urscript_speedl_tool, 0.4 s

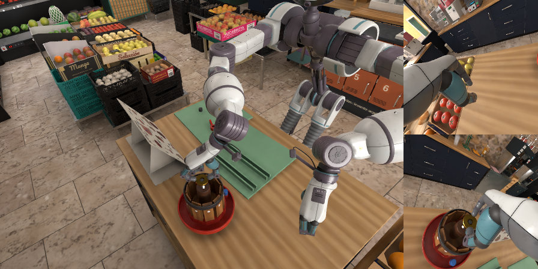R -74 727 539, -1 100 -1, -100 -1 -8, 22, tips 25 28 134, 25 86 135, 9 56 79. L 250 763 370, 0 100 0, 38 0 93, 12, tips 21 -35 153, 23 -81 155, 8 -54 92. Base. Camera 1806, -7 68 73, 99 10 0

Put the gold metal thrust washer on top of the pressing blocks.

speedl(in_tool([0.000, 0.000, 0.015, 0.00, 0.00, 0.00]), a=5) # right
rq_move(241) # right
set_thumb([0.000, 0.000, 0.000]) # right
set_index([0.000, 0.000, 0.000]) # right
set_middle([0.000, 0.000, 0.000]) # right
speedl(in_tool([0.000, 0.000, 0.000, 0.00, 0.00, 0.00]), a=5) # left
rq_move(229) # left
set_thumb([0.000, 0.000, 0.000]) # left
set_index([0.000, 0.000, 0.000]) # left
set_middle([0.000, 0.000, 0.000]) # left
set_base([0.000, 0.000, 0.000])
